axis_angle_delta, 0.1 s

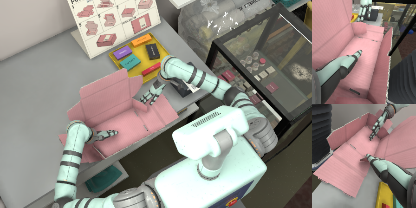R 475 -140 914, -4 -29 -95, 15 94 -30, 24, tips 46 87 62, 21 120 82, 4 128 86. L 371 158 883, -63 -17 -75, -65 65 40, 25, tips 47 -87 63, 23 -119 83, 10 -130 84. Base. Camera -184 380 2340, 39 -30 -87, -50 -86 7

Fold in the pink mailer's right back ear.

right position: -2.3 3.3 -0.3; rotation: 0.05 0.19 -0.98 4.3; gripper: 2.4; thumb: 0.1 0.0 0.1; index: 0.2 0.0 0.0; middle: 0.0 0.0 0.0
left position: -0.5 0.4 -1.0; rotation: 0.61 0.79 0.04 4.9; gripper: 1.0; thumb: 0.0 0.0 0.0; index: 0.0 -0.2 -0.3; middle: -2.5 3.0 2.0
base: 0.0 0.0 0.0
